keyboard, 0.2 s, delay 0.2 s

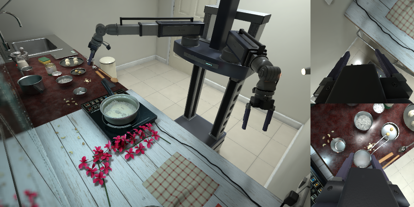R -435 516 1134, -44 90 -1, -2 0 100, 52. L 467 527 538, -2 94 -33, -100 0 8, 80. Camera 1527, 3 61 79, 100 -4 0

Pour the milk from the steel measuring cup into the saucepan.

R> x10
